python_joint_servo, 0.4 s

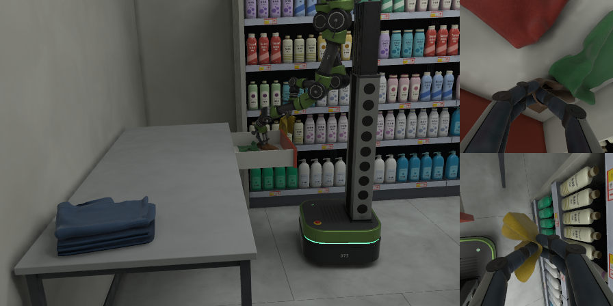R joints 42 -23 113 20 -97 38, 303 -387 833, 25 -34 -90, 8 -92 37, 0, tips 0 -5 144, 12 8 146, -12 8 146. L joints -23 9 60 47 -38 133, 482 -42 734, -11 -25 -96, 71 -69 11, 0, tips 0 6 146, 12 -4 148, -12 -4 146. Torso joints 718. Base. Camera 490 2461 1452, 8 -95 -30, -100 -7 -4
right.servo_j([0.731, -0.401, 1.973, 0.351, -1.685, 0.661])
right.gripper.move(0.000)
right.move_thumb(0.000, -0.005, 0.144)
right.move_index(0.012, 0.008, 0.146)
right.move_middle(-0.012, 0.008, 0.146)
left.servo_j([-0.395, 0.163, 1.053, 0.817, -0.659, 2.326])
left.gripper.move(0.000)
left.move_thumb(0.000, 0.006, 0.146)
left.move_index(0.012, -0.004, 0.148)
left.move_middle(-0.012, -0.004, 0.146)
torso.move(0.718)
base.move(0.000, 0.000, 0.000)

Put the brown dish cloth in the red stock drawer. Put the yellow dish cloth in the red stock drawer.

right.move_thumb(0.000, 0.022, 0.127)
right.move_index(0.012, -0.014, 0.135)
right.move_middle(-0.012, -0.013, 0.136)
left.servo_j([-0.377, 0.164, 1.035, 0.912, -0.697, 2.169])
left.move_thumb(0.000, -0.024, 0.126)
left.move_index(0.012, 0.022, 0.132)
left.move_middle(-0.012, 0.017, 0.133)
